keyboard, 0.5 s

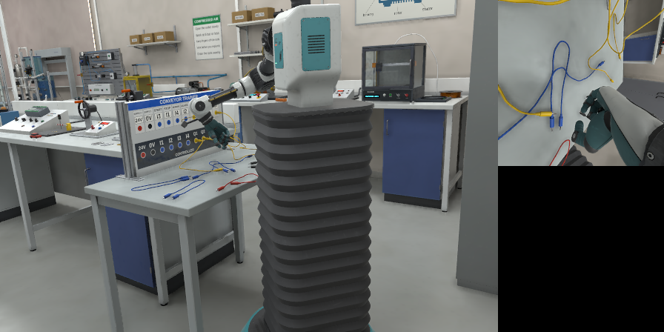R -140 381 1843, 37 76 -53, 41 38 83, 8, tips 18 31 106, 18 64 107, 7 43 74, -10 40 66, -21 40 59. Base. Camera 1256, -1 25 97, 100 6 0

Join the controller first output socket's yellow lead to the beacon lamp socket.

> d1 B -56 -49 15.1
